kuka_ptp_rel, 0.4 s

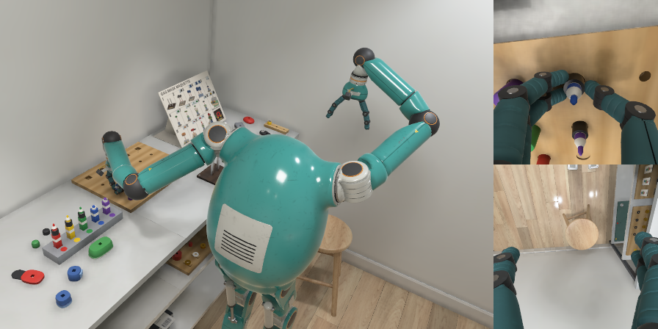R joints 115 51 -52 99 119 -115 -6, 361 -89 1233, 0 0 -100, 0 100 0, 126, tips 0 -75 146, 12 74 147, -12 74 147. L joints -43 32 67 95 -118 97 25, -93 676 816, 0 -1 -100, 12 99 -1, 17, tips 0 18 146, 12 -16 147, -12 -17 146. Torso joints 475. Base. Camera -1047 -434 1896, 74 39 -55, 52 -85 9

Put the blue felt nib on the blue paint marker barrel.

R: PTP_REL {A1 -0.05, A2 0.04, A3 0.01, A4 0.07, A5 0.02, A6 0.02, A7 0.02}
L: PTP_REL {A1 -3.47, A2 -1.76, A3 7.19, A4 3.77, A5 3.40, A6 5.63, A7 11.49}
L: GRIP(0.1)
L: SET_thumb({thumb_x 0.0, thumb_y -10.1, thumb_z -4.6})
L: SET_index({index_x 0.0, index_y 6.0, index_z -3.6})
L: SET_middle({middle_x 0.0, middle_y 6.6, middle_z -2.6})
